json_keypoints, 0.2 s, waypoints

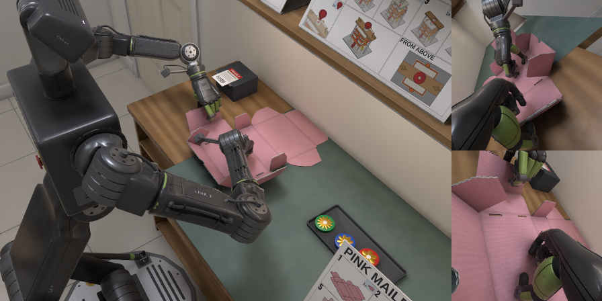R 465 7 798, 1 2 -100, 71 71 2, 21, tips 17 21 106, 17 72 107, 6 43 74, -10 40 66, -22 39 59. L 471 204 833, 0 -13 -99, 1 99 -13, 18, tips 17 -23 106, 17 -68 108, 6 -44 74, -10 -40 66, -21 -39 59. Base. Camera -70 -857 1893, 35 60 -72, 86 -51 -1
{"right": {"points": [464.3, 4.4, 918.3, 450.6, -7.7, 797.9, 479.9, 21.6, 798.8], "thumb": [16.6, 21.4, 106.0], "index": [16.6, 72.4, 107.4], "middle": [6.2, 43.3, 74.3], "ring": [-9.7, 40.0, 66.0], "little": [-21.6, 39.5, 59.4]}, "left": {"points": [470.3, 220.1, 951.6, 470.9, 222.8, 830.2, 470.6, 185.5, 835.2], "thumb": [16.5, -23.4, 106.5], "index": [17.1, -68.1, 107.9], "middle": [6.3, -43.9, 74.1], "ring": [-9.9, -40.0, 66.0], "little": [-21.2, -39.0, 59.3]}, "base": [0.0, 0.0, 0.000]}

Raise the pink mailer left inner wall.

{"right": {"points": [464.0, 3.0, 904.8, 447.1, -12.8, 784.7, 480.3, 20.8, 784.9], "thumb": [15.6, 19.7, 108.0], "index": [14.6, 80.6, 111.5], "middle": [6.2, 43.3, 74.4], "ring": [-9.7, 40.0, 65.5], "little": [-21.1, 39.4, 58.8]}, "left": {"points": [471.0, 220.0, 951.3, 471.6, 222.5, 829.9, 471.3, 185.6, 834.8], "thumb": [16.2, -21.6, 105.9], "index": [17.6, -63.0, 107.9], "middle": [6.3, -43.9, 74.2], "ring": [-9.9, -39.9, 65.1], "little": [-21.0, -39.1, 59.3]}}
